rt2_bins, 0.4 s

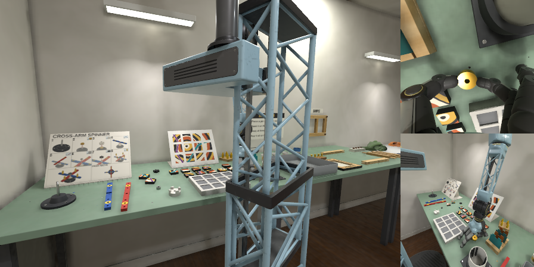R 281 -409 5, -3 2 -100, -77 64 3, 35, tips 0 -30 157, 30 110 168, 0 28 160, -30 110 167. Base. Camera -340 553 392, 72 -68 -12, -69 -73 0

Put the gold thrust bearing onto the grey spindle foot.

0 139 157 174 128 128 126 221 128 125 128 128 121 132 128 132 130 128 121 132 128 128 128
